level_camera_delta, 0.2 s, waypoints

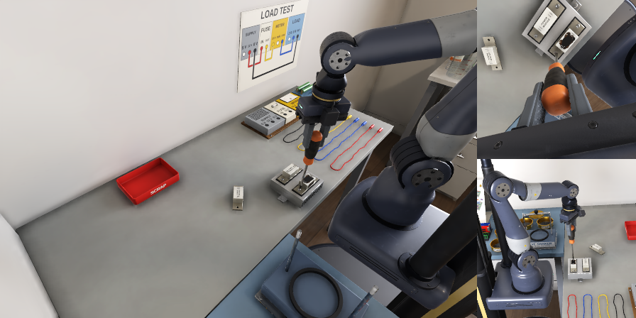R 210 412 553, 0 100 0, 98 0 22, 29. Base. Camera 637, 3 65 76, 100 -5 0

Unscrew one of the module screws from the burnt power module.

R500499500500556500471 B500500500
